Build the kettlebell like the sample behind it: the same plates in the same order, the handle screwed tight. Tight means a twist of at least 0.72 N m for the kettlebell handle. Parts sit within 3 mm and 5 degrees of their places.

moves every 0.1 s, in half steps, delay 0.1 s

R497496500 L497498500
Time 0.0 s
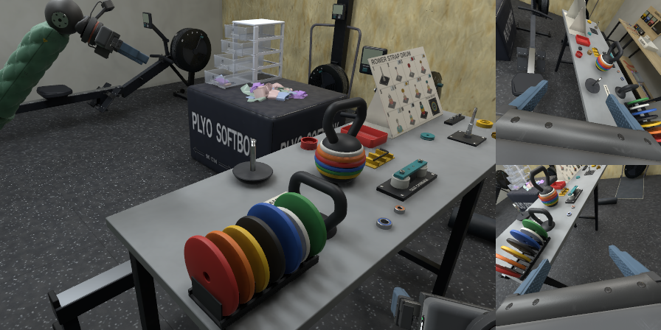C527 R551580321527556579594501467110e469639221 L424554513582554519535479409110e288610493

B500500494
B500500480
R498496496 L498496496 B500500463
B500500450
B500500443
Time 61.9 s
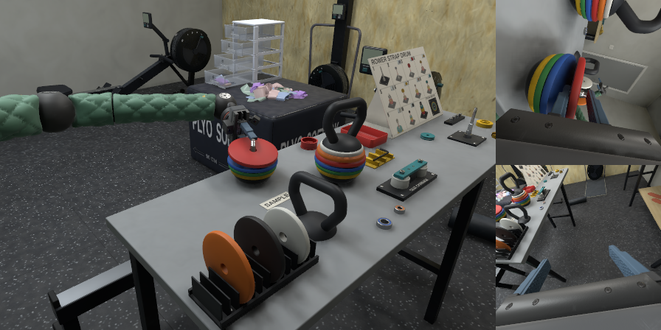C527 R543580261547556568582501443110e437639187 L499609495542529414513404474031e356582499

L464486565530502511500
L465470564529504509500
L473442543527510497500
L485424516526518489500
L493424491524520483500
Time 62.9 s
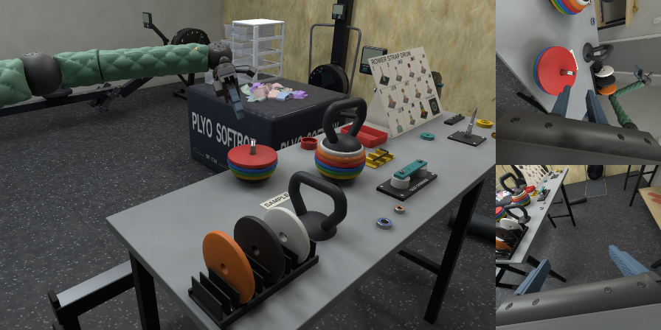C527 R543580262547556568582501443110e437639187 L489588494531562428490427433030e348559504

L487502394518516486497
L486500398516516487500
L488502399516516487500
L488502397516516487500
L488502399516516487500e512488496
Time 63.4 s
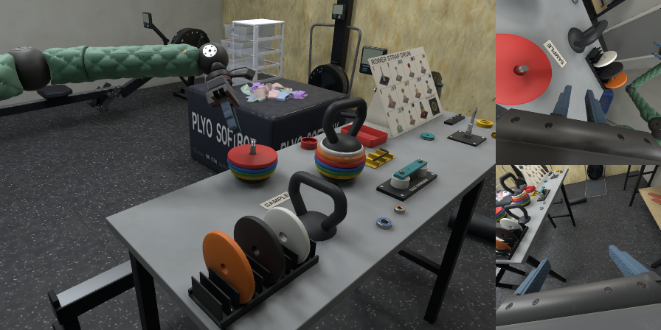C527 R543580262547556568582501443110e438639187 L487589465529570435470442424027e344557505

L486502396516516487500
L488500399516516487500
L488502397518516486500
L488500397518516486500
L486500396517516485497
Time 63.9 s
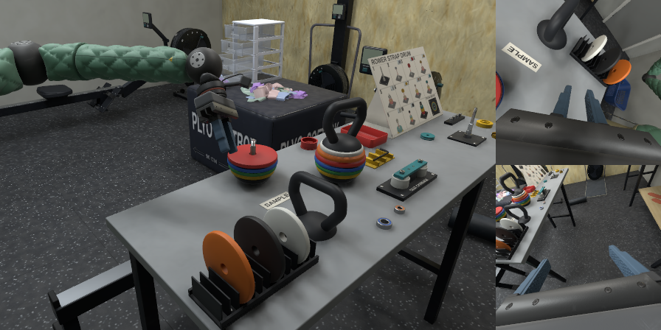C527 R543580262547556568582501443110e437639187 L484590437530576443452460422027e347552504

L487502401516514487500e535480486
L488502399518516488500e541470482
L488500397518516486500
L488500397516516487500
L488500397516516487500
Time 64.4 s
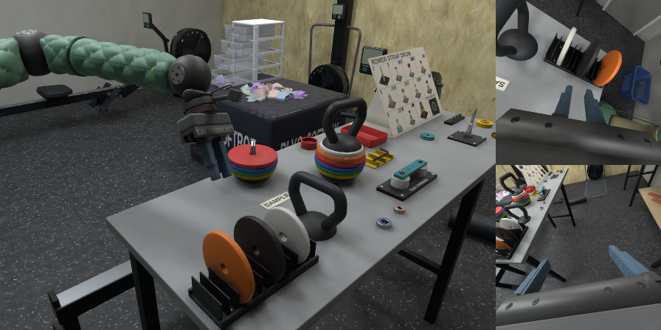C527 R543580262547556568582501443110e438639187 L481592408532581451436481425024e357544499

L489500401516514487500
L490500410516514487500
L490500425512512490500
L493498452509508493500
L494498472
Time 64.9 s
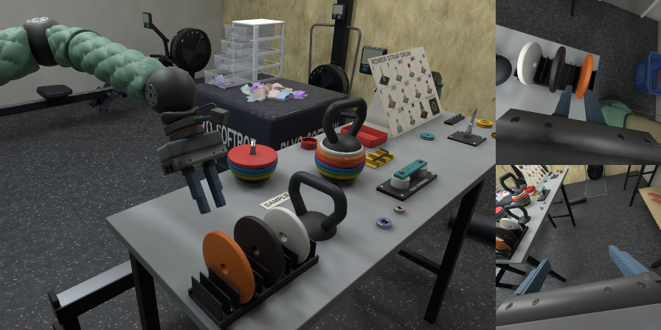C527 R543580262547556568582501443110e438639187 L480592385535584459426498433024e368536492

L494498487501502498500
hold
hold
L498496499
Le511498494
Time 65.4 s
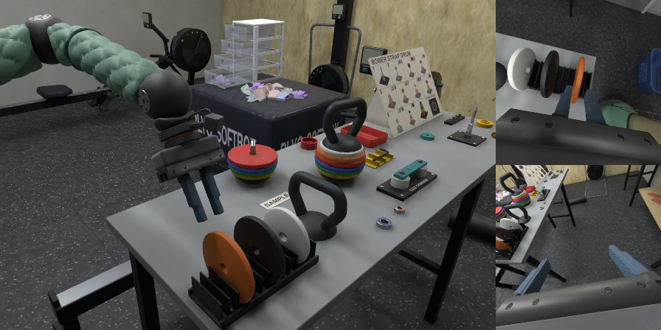C527 R543579262547556568582501443110e438639187 L479593382536584459425500434024e369536492

hold
hold
hold
hold
L502510494
L507522488
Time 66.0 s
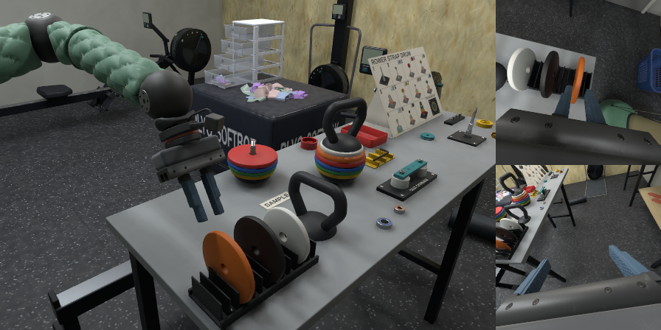C527 R543580262547556568582501443110e437638187 L479593382536584459425500434024e370536491

L514536482502500501500
L517544479
L518546477
L517542479501500498500
L513532483
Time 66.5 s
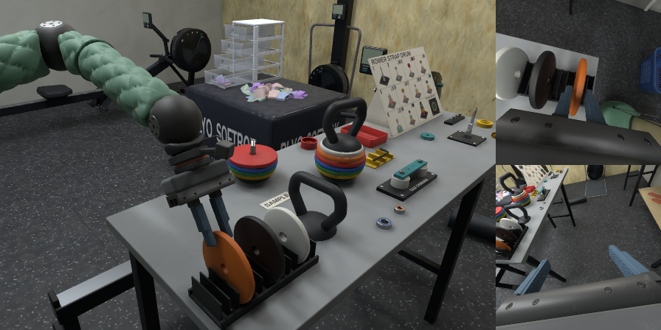C527 R543580262547556568582501443110e437638187 L484605376535585460425500434024e378541487

L506520490
L500508494
hold
L497496501
L497496501500500500476
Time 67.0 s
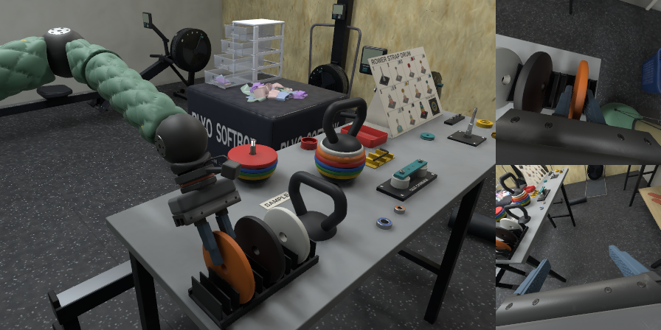C527 R543579262547556568582501443110e437638187 L486609374536584460425500434024e380543486

hold
hold
hold
hold
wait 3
L493482506e501492498
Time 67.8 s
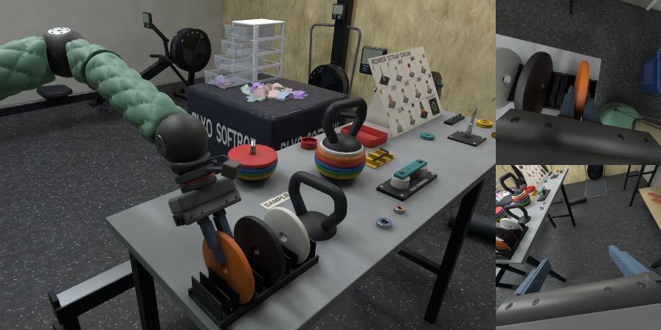C527 R543580262547556568582501443110e437638187 L486609374536584460425500434013e380543486

L488464510
L483440517
L474422522
L465412536
L455412549498500499500
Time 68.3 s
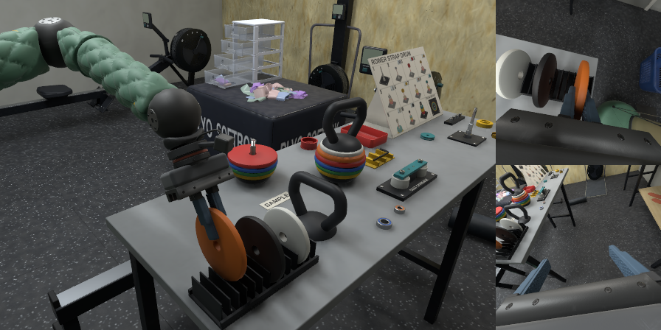C527 R543579262547556568582501443110e437638187 L481595380535585461425500434013e372535490

L452416559496498500500e435482531
L456420564493498502500e432490532
L472440577485494505500e435520535
L493466585475490510500e449548532
L509490587469488514500e464566527
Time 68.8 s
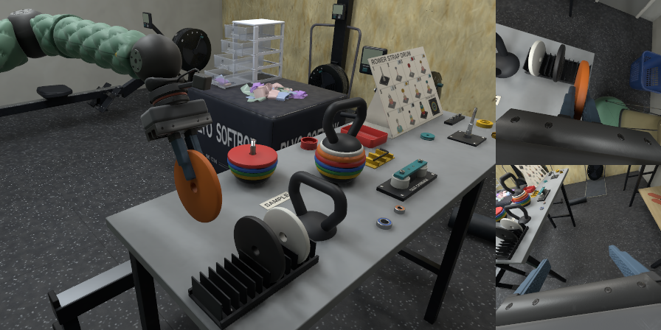C527 R543579261547556568582501443110e437638187 L472579399532582453428489431013e353537500

L517500584466486515500e475568520
L520504576468486516500e483566515
L519502574469486514500e488560510
L518502576467486513500e488558508
L519502578466486515500
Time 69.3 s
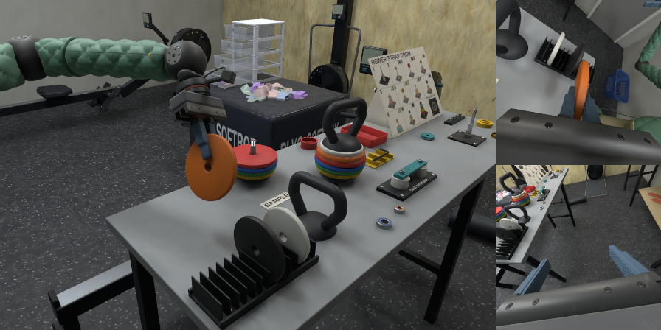C527 R543580262547556568582501443110e437639187 L478582420528569433441457431013e346553504

L520502576468488516500
L520504576468486516500
L518502576469486514500
L518502576466488515500
L519502578466488515500
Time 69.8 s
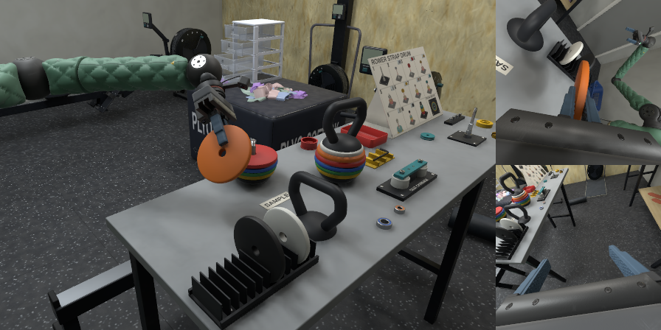C527 R543579262547556568582501443110e437639187 L484584442527551418458430442013e344567505

L522502577468486516500
L522500577466486515500e521534491
L520502576466486515500
L520502576468486516500
L520502576468488516500
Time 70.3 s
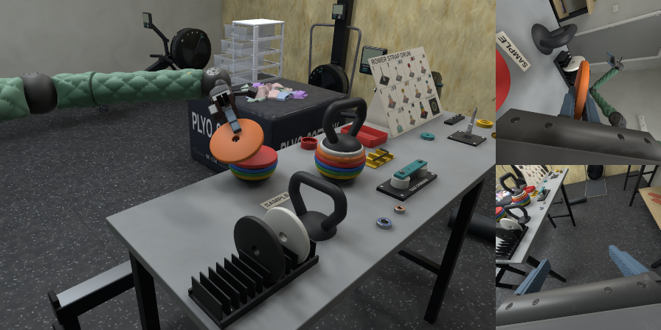C527 R543580262547556568582501443110e437639187 L491587463532530410477411462013e347576504

L522500577466488515500
L522502577466486515500
L522502577466486515500
L520502576466488515500
L519514563472490513500
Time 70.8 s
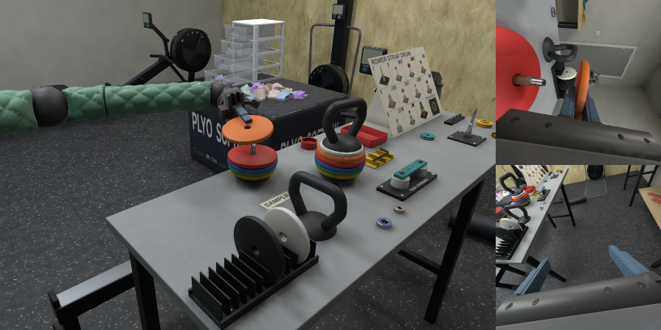C527 R543579262547556568582501443110e437639187 L498590486540508409495401489013e353584500

L515524549479490511500
L507522526485494505500
L500514506
L498504499
L496498499497500501500
